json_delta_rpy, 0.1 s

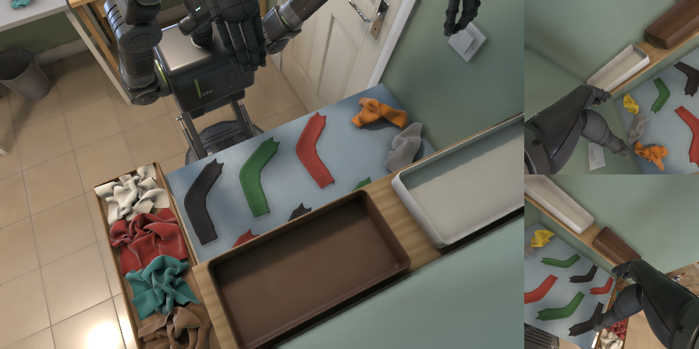R 369 12 591, 0 0 -100, 100 0 0, 96, tips 15 -12 123, 21 106 124, 4 106 125, -13 107 122, -28 104 102. L 444 398 556, 0 0 -100, -100 0 0, 96, tips 15 12 123, 21 -106 124, 4 -106 125, -13 -107 122, -28 -104 102. Base. Camera 807 -154 1043, -37 15 -92, 44 90 -3

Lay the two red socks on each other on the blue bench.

{"right": {"position": {"x": 0.3, "y": -0.4, "z": 0.3}}, "left": {"position": {"x": 0.2, "y": -0.4, "z": -0.3}}}
